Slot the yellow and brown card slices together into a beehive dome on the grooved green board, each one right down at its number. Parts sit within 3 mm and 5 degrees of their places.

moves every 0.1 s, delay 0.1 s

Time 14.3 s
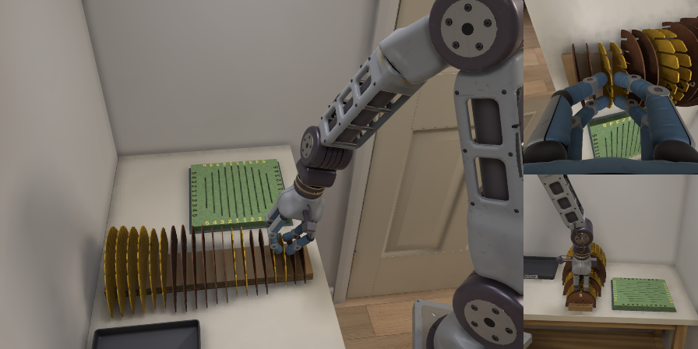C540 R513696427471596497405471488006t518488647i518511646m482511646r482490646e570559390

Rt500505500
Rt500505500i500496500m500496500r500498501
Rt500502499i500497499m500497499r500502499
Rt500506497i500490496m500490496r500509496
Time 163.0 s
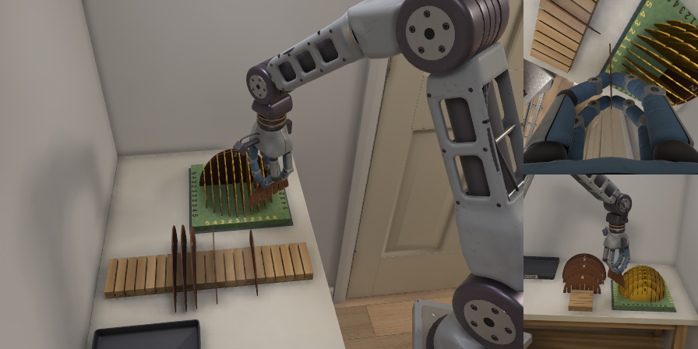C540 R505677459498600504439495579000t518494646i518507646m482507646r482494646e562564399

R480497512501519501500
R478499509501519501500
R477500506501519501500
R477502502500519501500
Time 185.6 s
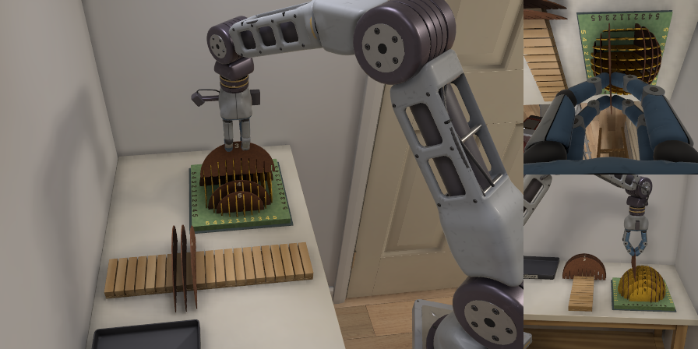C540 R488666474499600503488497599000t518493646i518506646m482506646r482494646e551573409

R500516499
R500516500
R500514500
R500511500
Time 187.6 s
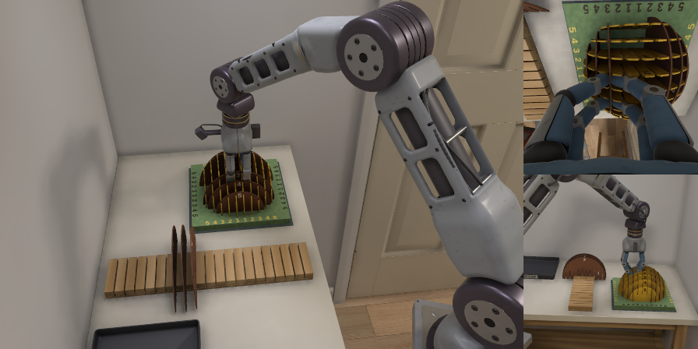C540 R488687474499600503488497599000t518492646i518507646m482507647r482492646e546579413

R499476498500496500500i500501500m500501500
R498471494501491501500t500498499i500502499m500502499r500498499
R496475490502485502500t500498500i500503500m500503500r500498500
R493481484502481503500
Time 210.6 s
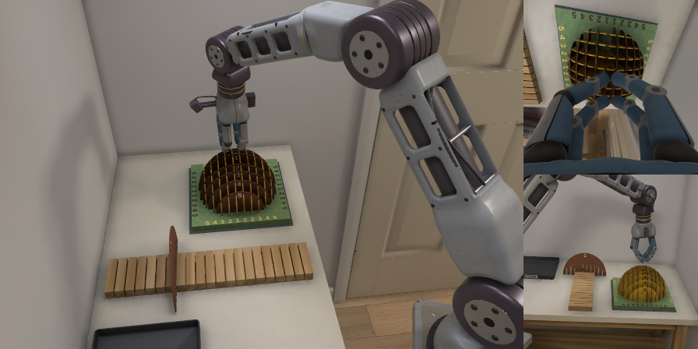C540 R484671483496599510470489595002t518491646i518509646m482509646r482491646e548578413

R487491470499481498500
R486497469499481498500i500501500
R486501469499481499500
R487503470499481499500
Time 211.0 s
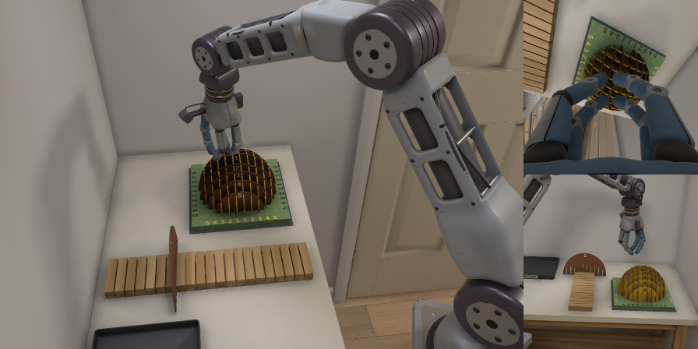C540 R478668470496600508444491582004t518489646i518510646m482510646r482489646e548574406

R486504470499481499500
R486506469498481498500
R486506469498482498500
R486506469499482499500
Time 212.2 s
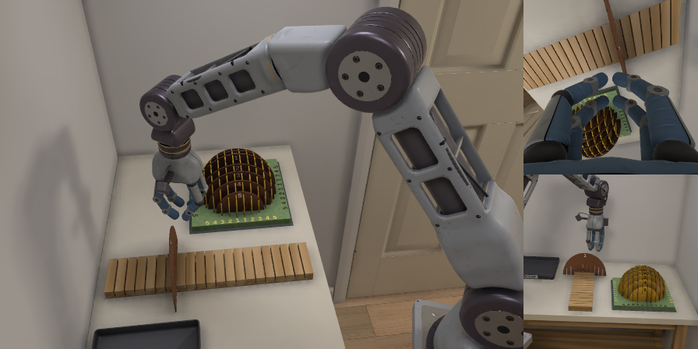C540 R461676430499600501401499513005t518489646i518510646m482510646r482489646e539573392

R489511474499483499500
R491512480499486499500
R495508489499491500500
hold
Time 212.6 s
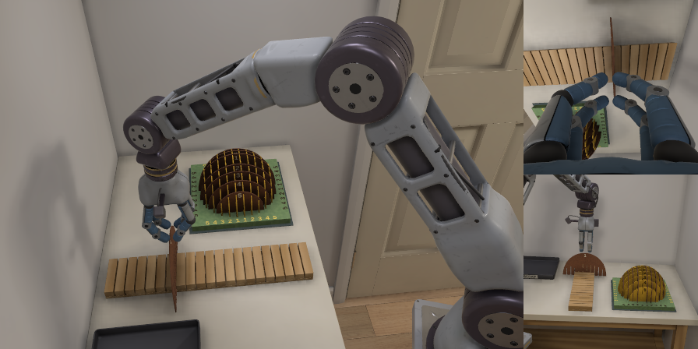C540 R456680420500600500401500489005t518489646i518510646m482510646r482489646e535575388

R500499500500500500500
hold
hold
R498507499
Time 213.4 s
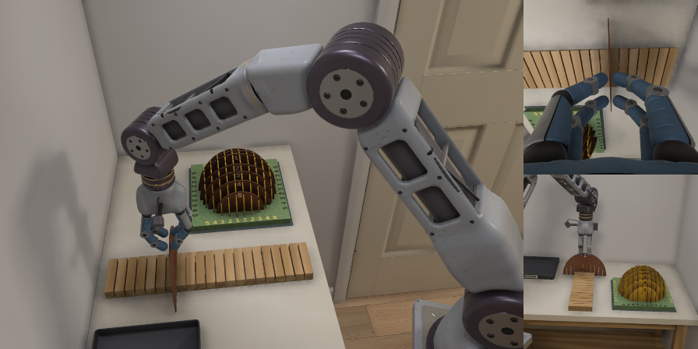C540 R455685419500600500401500488005t518489646i518510646m482510646r482489646e532577388

R500502500
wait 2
Rt500503500i500498500m500498500r500503500
Rt500504500i500496500m500496500r500504500
Rr500504500
Rt500504500i500496500m500496500r500504500
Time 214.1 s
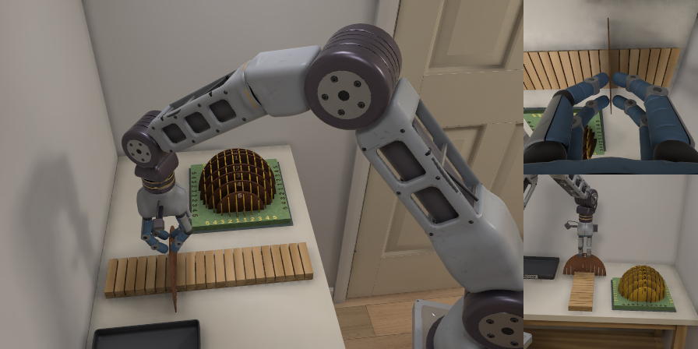C540 R455686419500600500401500488002t518491646i518509646m482509646r482491646e532578388

Rt500501500i500499500m500499500r500501500
Rt500505498i500493497m500493497r500507497
R500493500t500509495i500487493m500487493r500513493
R500481500t500511494i500484492m500484492r500516491
R500479500r500515492
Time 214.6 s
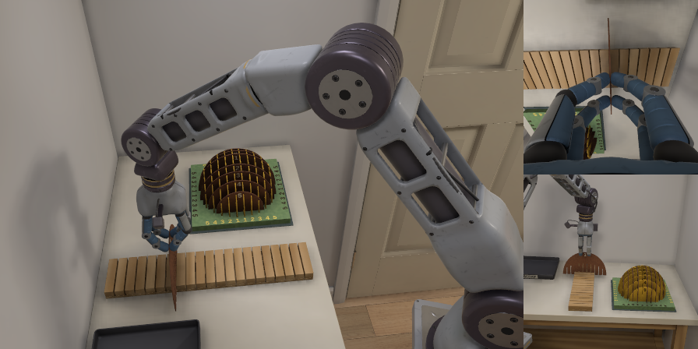C540 R455684419500600500401500488000t518493646i518507646m482507646r482493646e532577388

R500489500i500486493
hold
Rr500514493
hold
R499495503500503500500
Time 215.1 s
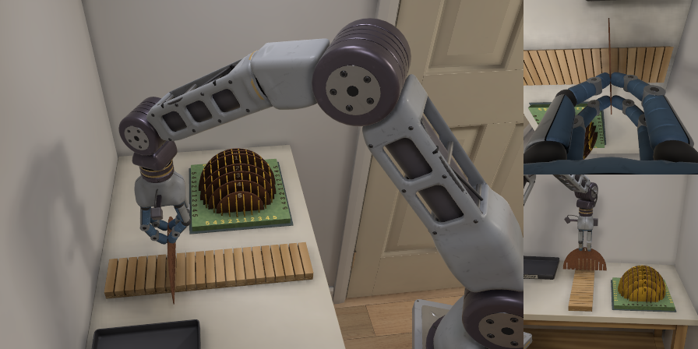C540 R455680419500600500401500488000t518494646i518507646m482506646r482494646e534575387

R499485509500509500500
R498477516500514500500
R498474520500516500500
R497475523500518500500
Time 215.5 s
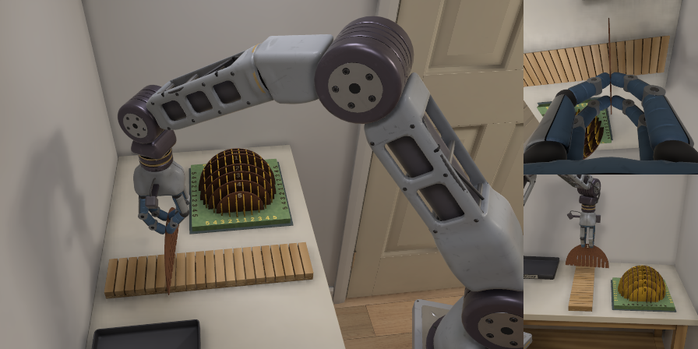C540 R455674423500600500400500500000t518494646i518507646m482506646r482494646e535575389

R498474524500518500500
R499476525501518500500
R502478527501518500500
R504481528500518500500
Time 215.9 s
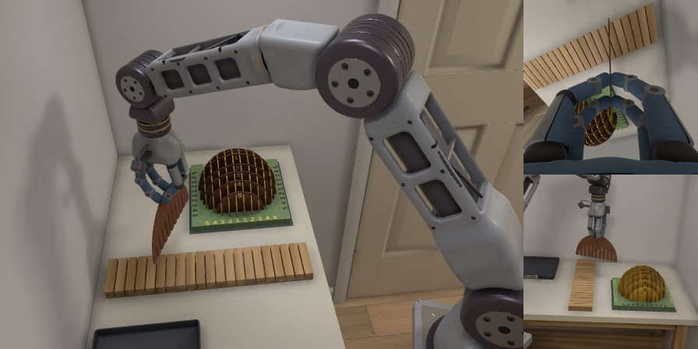C540 R454663433500600500404500526000t518494646i518507646m482506646r482494646e536576392

R507484530500518500500
R509487531501518500500
R511490532501518500500
R513492532500518500500
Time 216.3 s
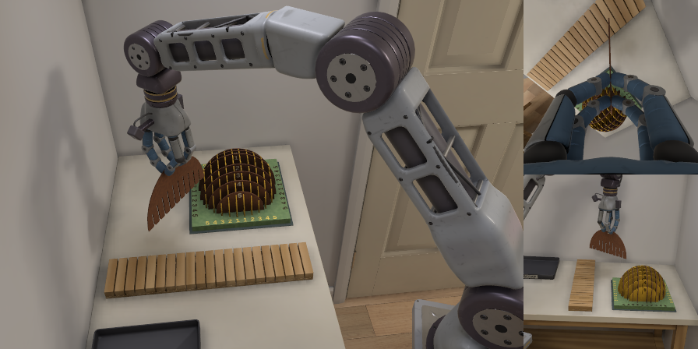C540 R457656446500600501414499551000t518494646i518507646m482506646r482494646e537577398

R514494532500518500500
R515496531501518500500
R516497531501518500500
R517498531501518500500
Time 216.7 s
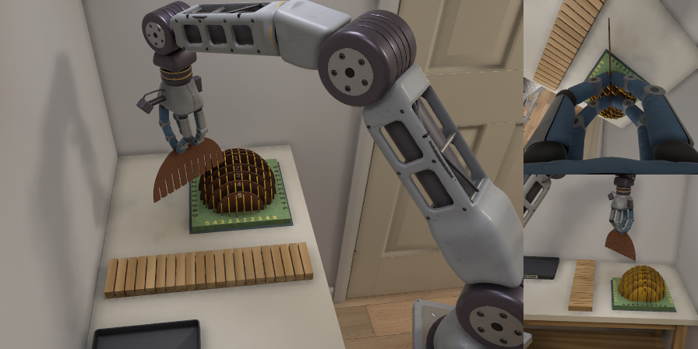C540 R462653459500600501431499572000t518494646i518507646m482506646r482494646e539579404

R518499530501518500500
R521499528500518500500
R523500527500518501500
R525501524501518501500
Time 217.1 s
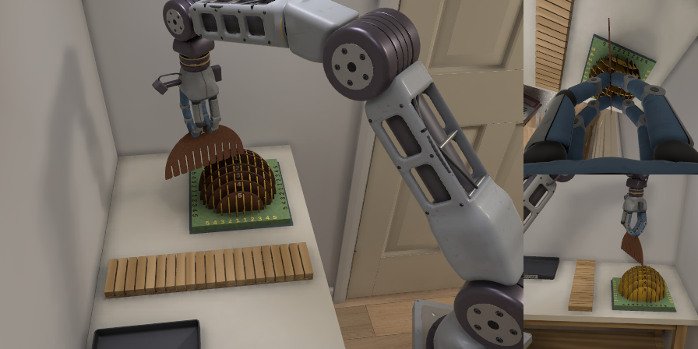C540 R470652472500600501453499588000t518494646i518507646m482506646r482494646e541580410

R527502520501518500500
R528503516500517500500
R526504510500515500500
R519504504500510500500
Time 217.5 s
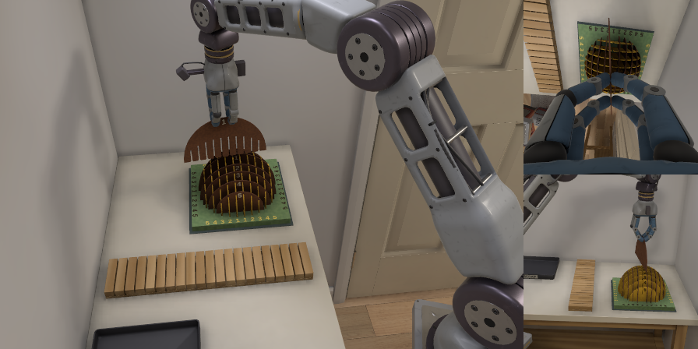C540 R482653481499600502478498598000t518494646i518507646m482506646r482494646e547578413

R509502501
R502501501500501499500
hold
hold
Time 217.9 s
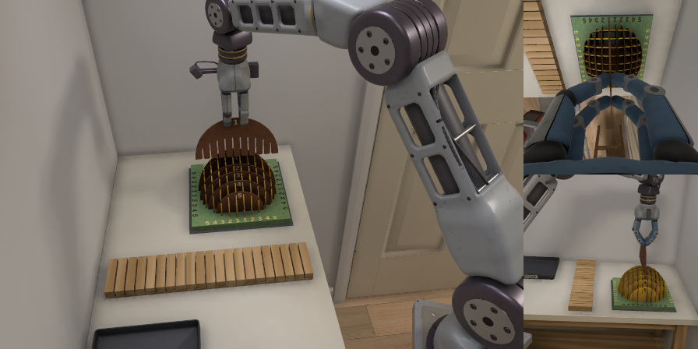C540 R487654483500600502487498599000t518494646i518507646m482506646r482494646e550576413

R499501499
R498503499
R499504500
R500504500
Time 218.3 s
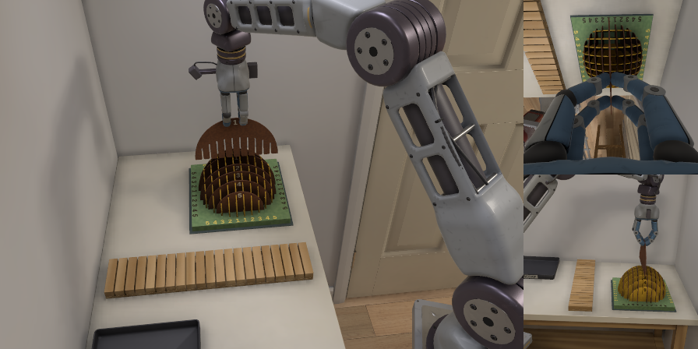C540 R486655483500600502487498599000t518494646i518507646m482506646r482494646e550577413

R500505500
R500506500
R500511500
R500515500
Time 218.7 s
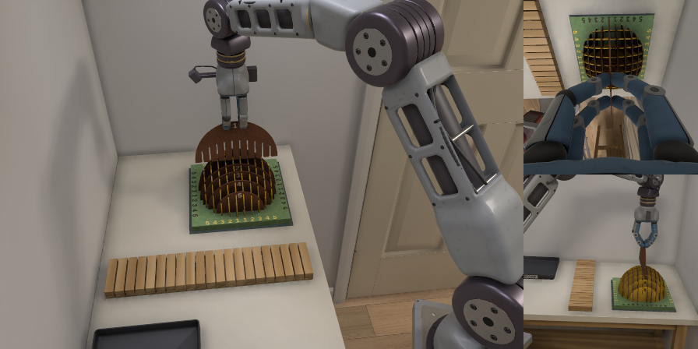C540 R486657483500600502487498599000t518494646i518507646m482506646r482494646e549577413

R500518500
R500519500
R500519500
R500518500
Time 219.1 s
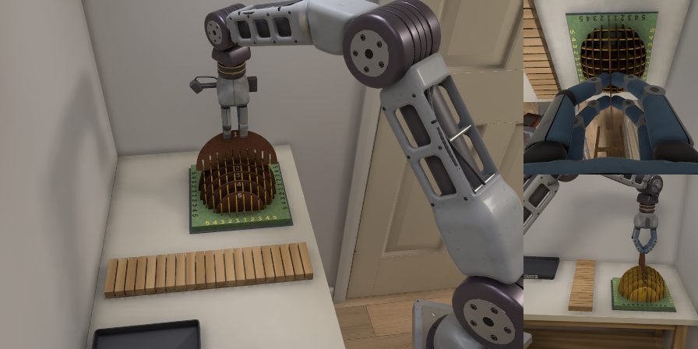C540 R486664483500600502487498599000t518494646i518507646m482506646r482494646e548578414

R500515500
R500512500
R500512500
R500514500
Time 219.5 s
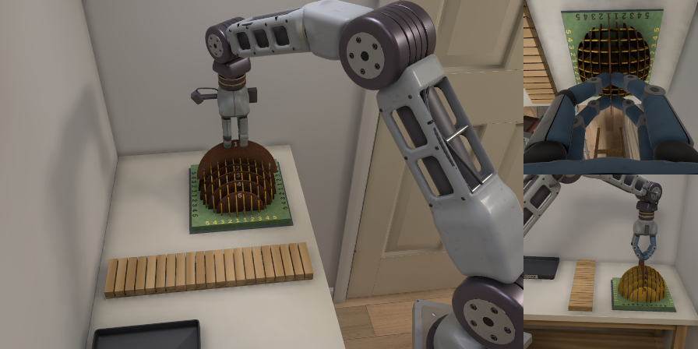C540 R486670483500600502487498599000t518494646i518507646m482506646r482494646e547580415

R500516500
R500516500
R500516500
R500516500
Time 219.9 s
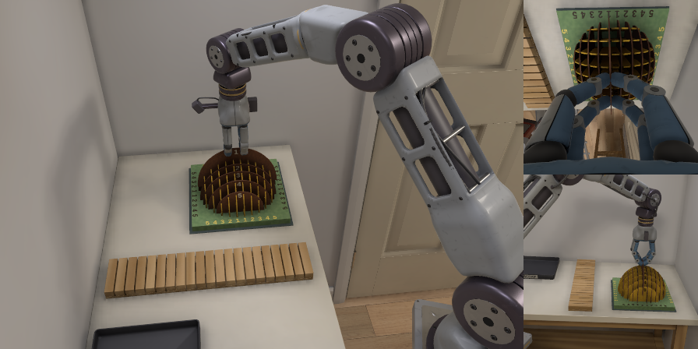C540 R486676483500600502487498599000t518494646i518507646m482506646r482494646e546581417

R500513500
R500509500
R500504500
hold
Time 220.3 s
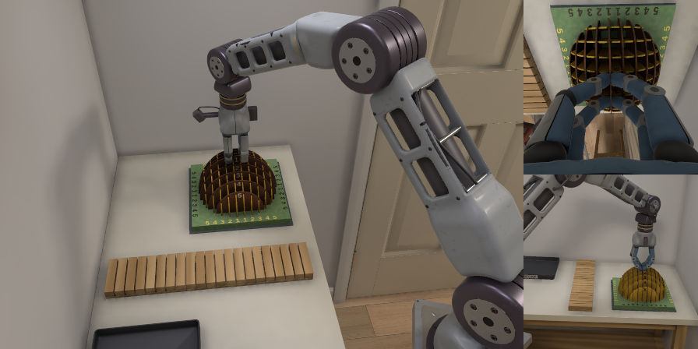C540 R486682483500600502487498599000t518494646i518506646m482506646r482494646e545583418

hold
Rt500505498i500492497m500492497r500507497
Rt500501500i500499500m500499500r500501500
Rt500499500i500501500m500501500r500499500
hold
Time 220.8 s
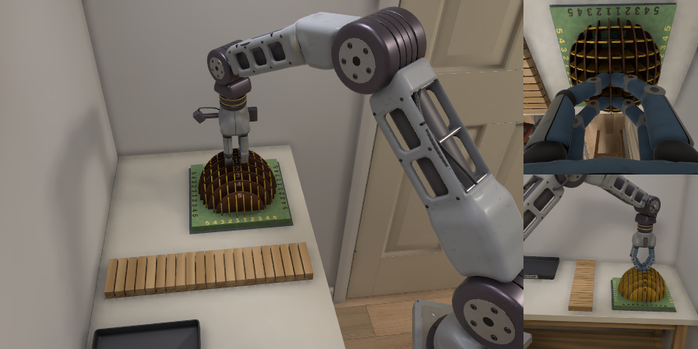C540 R486682483500600502487498599000t518493646i518507646m482507646r482493646e545583418

Rt500499499i500501499m500501499r500500499
Ri500501500m500502500
Ri500502500r500500499
hold
R500497501m500502501
R500491501m500503501
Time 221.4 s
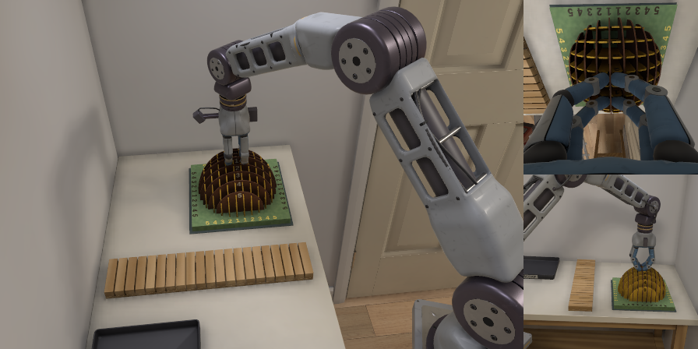C540 R486682483500600502487498599001t518491646i518508645m482507645r482491645e545583418

R500487501
R500488503501500501500m500501500
R500493506t500499501i500501501r500499501
R500498507502500500500
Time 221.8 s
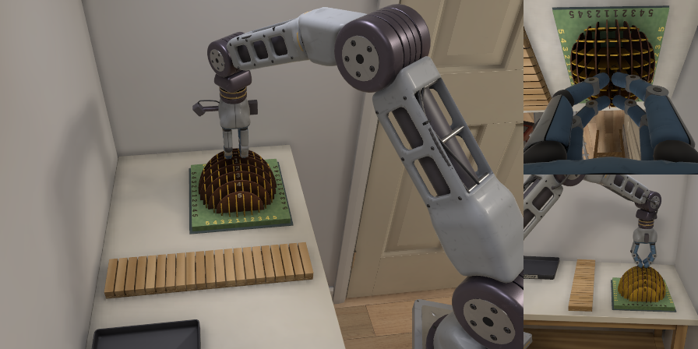C540 R486677484499600503487497599002t518491646i518509645m482510646r482491645e546581417

R500503505i500501501m500501501
R500506502t500499500
R500507500r500499500
R500507499
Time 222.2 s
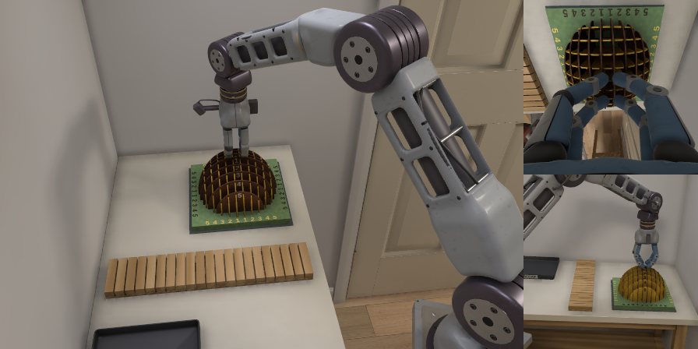C540 R486679486500600504487496599004t518490646i518510647m482511647r482490646e546582418

R500506500
hold
Rt500498501
Rt500498502
hold
R500502500t501497502
R500501500
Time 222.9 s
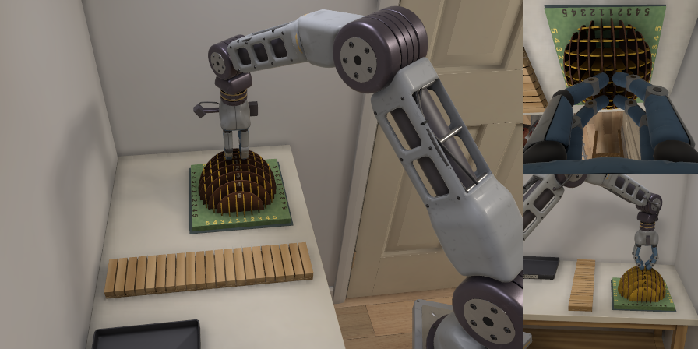C540 R486680485499600504487496599004t518491646i518510647m482511647r482489646e546582418

R500496500
R500490500
R500484500t500499500
R500480500t499501499
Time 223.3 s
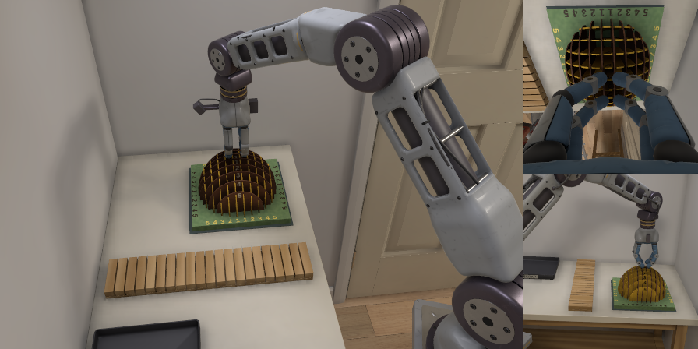C540 R486677485499600504487496599006t519488648i518510647m482511647r482489646e546582418

R500484500
R500492500
hold
hold
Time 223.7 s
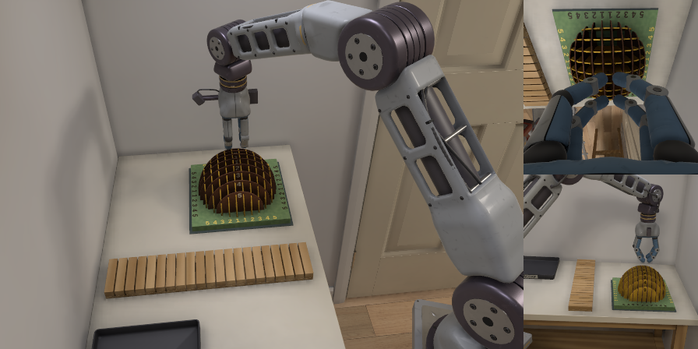C540 R486671485499600504487496599005t518489647i518510647m482511647r482489646e547580416

hold
R500489500t500497500i500504500m500504499r500496500
R501477499t500493500i500508500m500507499r500493500
R503467496t500490500i500511500m500510500r500490500
R506464493t500489500i500512500m500512500r500488500
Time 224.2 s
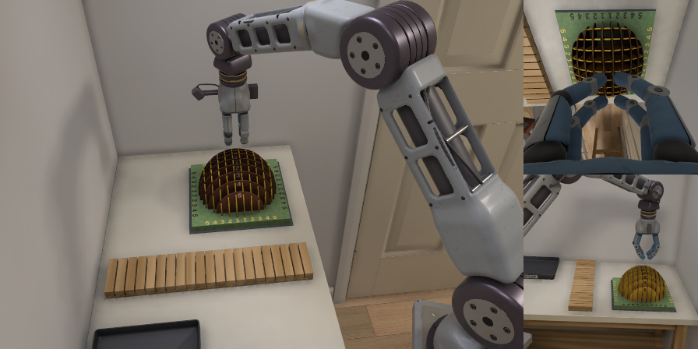C540 R487667485499600504487496599011t518486647i518513647m482513646r482487646e548579415

R511463488t500489500i500512500m500512500r500488500
R516466483t500490500i500511500m500512500r500489500
R518472480m500508500
R518478479
